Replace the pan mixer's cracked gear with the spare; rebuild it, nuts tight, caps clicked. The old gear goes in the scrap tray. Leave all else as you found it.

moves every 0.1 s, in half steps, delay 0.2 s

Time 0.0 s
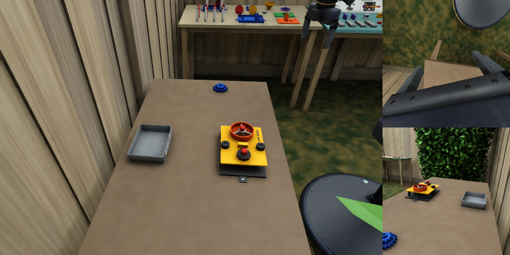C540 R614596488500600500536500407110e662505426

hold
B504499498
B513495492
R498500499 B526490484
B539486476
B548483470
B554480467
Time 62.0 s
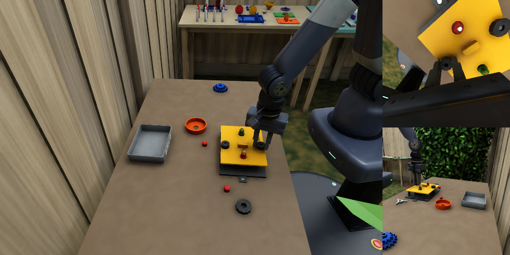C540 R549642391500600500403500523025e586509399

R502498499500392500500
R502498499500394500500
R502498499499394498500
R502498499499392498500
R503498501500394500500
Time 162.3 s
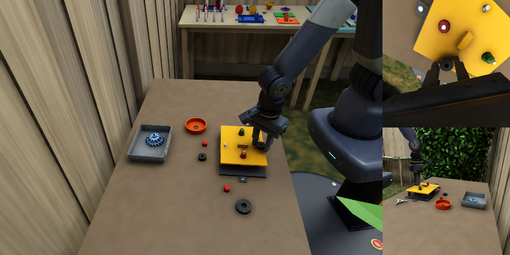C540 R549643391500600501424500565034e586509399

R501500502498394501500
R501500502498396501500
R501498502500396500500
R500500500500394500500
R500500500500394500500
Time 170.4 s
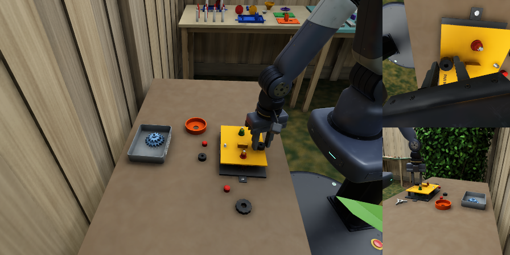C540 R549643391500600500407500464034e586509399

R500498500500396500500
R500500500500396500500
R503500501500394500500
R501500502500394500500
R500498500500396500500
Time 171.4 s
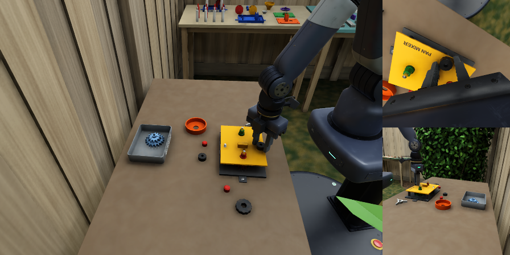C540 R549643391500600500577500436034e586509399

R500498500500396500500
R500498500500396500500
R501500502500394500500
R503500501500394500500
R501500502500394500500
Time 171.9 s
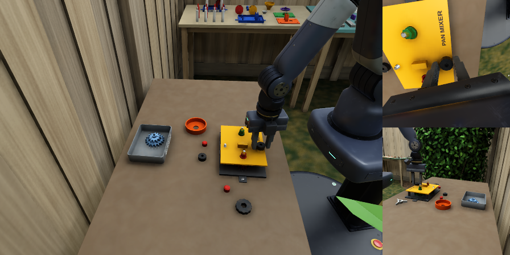C540 R549643391500600500596500527034e586509399

R500498500500396500500
R500500500500404500500
R501500502500438500500
hold
hold
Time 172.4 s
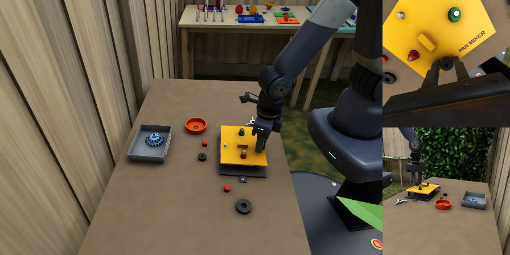C540 R549643391500600500536500593034e586509399

hold
R500498500500500500466
hold
hold
hold
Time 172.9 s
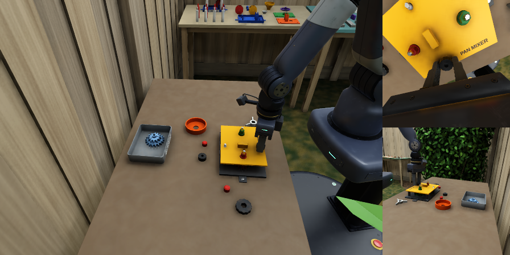C540 R549643391500600501532499595025e586509399

R500500500498524501500
R500500500498566501500
R500500500500594500500
R500500500500604500500
R500500500500606500500
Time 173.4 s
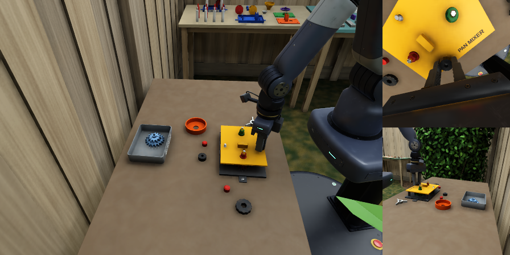C540 R549643391500600500567500574025e586509399

R500500500500606500500
R500500500500604500500
R500500500500606500500
R500500500500606500500
R500500500500606500500
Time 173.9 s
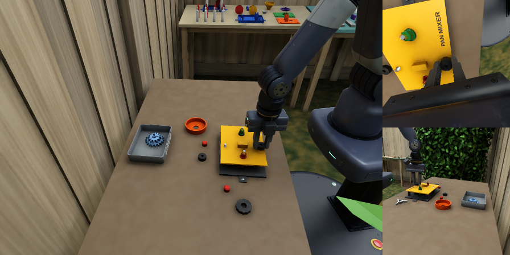C540 R549643391500600500599500485025e586509399

R500500500500606500500
R500500500500606500500
R500500500500606500500
R500500500500604500500
R500500500502604499500
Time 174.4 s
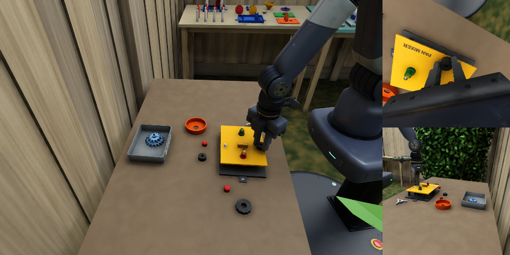C540 R549643391500600500542500409025e586509399

R500500500502606499500
R500500500500604500500
R500500500500606500500
R500500500502606499500
R500500500502604499500
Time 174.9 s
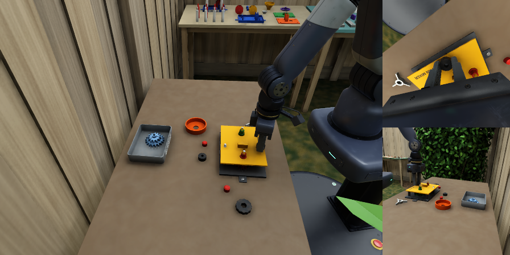C540 R549643391500600500457500410025e586509399

R500500500502604499500
R500500500502604499500
R500500500500606500500
R500500500500606500500
R501500502502606499500
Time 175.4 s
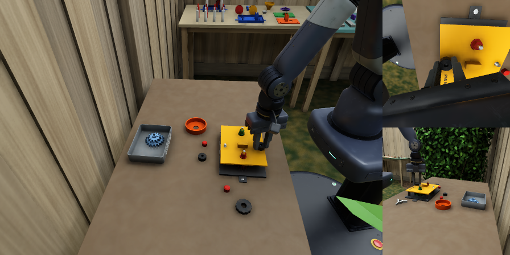C540 R549643391500600500400500495025e586509399

R500500500502606499500
R500500500500606500500
R500500500500606500500
R500500500500580500500
R500500500500540500500
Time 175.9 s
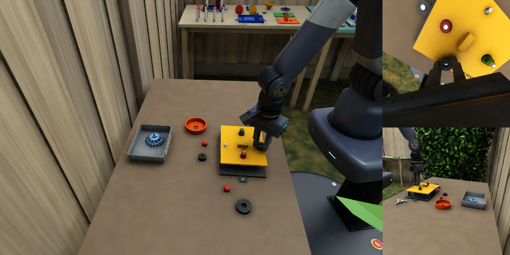C540 R549643391500600500433500575025e585509399

hold
hold
R502500499500500500510
R502500499500500500509
R501500502
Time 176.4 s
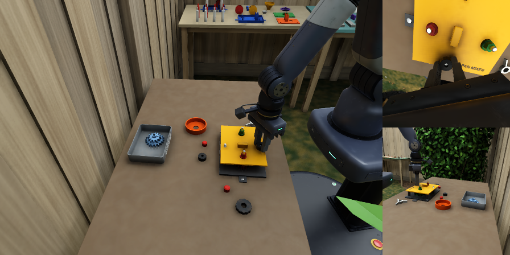C540 R549643391500600500456500590030e586509399

hold
R501498502500494500500
R501498502500456500500
R500500500500416500500
R500500500500398500500
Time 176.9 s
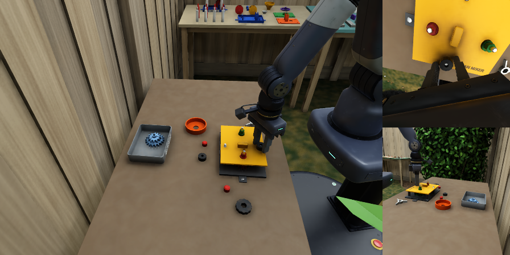C540 R549643391500600500445500583034e586509399

R503500501500396500500
R503498501500396500500
R500498500500396500500
R500500500500396500500
R501500502500394500500
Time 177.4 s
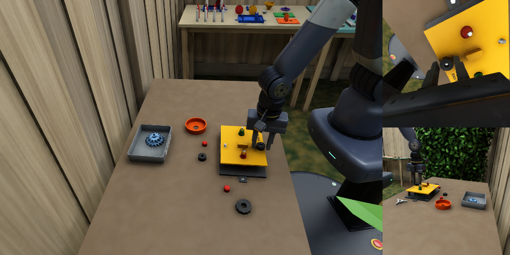C540 R549643391500600500401500512034e586509399

R501500502500396500500
R501498502499394498500
R500498500499394498500
R500500500500394500500
R501500502500394500500
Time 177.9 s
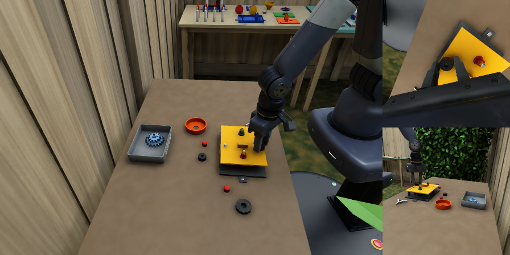C540 R549643391500600500443500418034e585509399

R501500502500396500500
R500498500500396500500
R502500499500394500500
R501500502500396500500
R501500502500396500500
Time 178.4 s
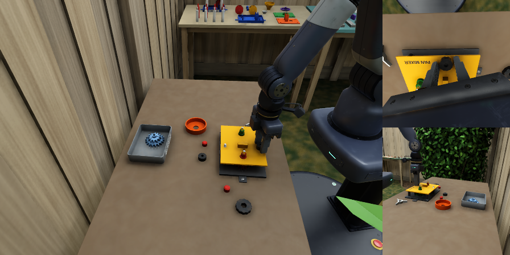C540 R549643391500600500537501407034e586509399

R501498502500396500500
R500498500500396500500
R500500500499394498500
R500500500499394498500
R501498502500396500500
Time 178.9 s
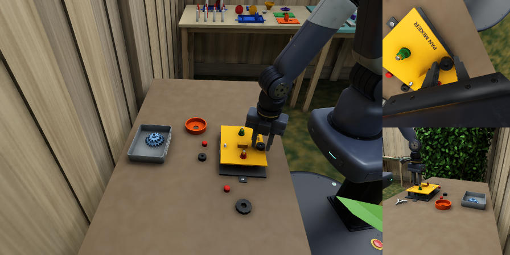C540 R549643391500600500595500470034e586509399

R501498502500396500500
R503500501500394500500
R501500502498394501500
R501500502498394501500
R500498500500402500500
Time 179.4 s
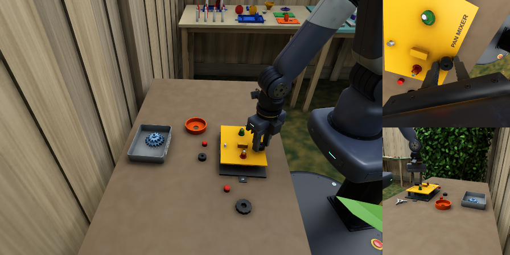C540 R549643391500600500578500562034e585509399

R500498500500440500500
R500500500500478500500
R501500502
hold
hold
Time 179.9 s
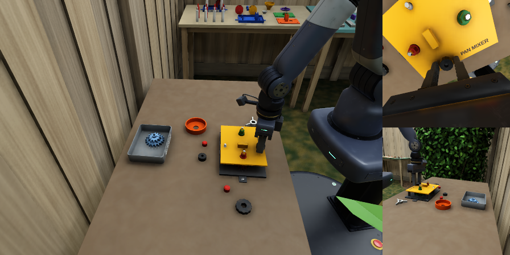C540 R549643391500600500532500595034e585509399

hold
R500500500500500500466
hold
hold
R502498499
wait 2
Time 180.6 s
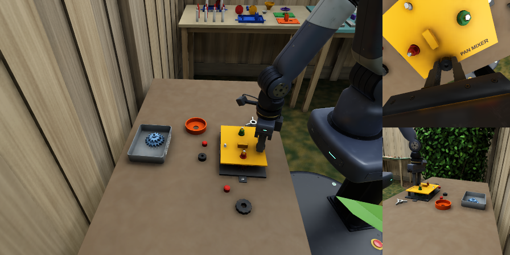C540 R549643391500600500532500595025e585509399

R502498499500524500500
R502498499500566500500
R502498499500594500500
R502498499500604500500
R502498499500606500500
R502498499500606500500
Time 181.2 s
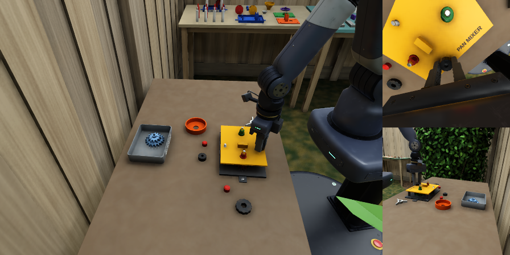C540 R549643391500600500567500574025e585509399

R502498499501606502500
R502498499501608502500
R500498500500606500500
R500498500500604500500
R500500500500606500500
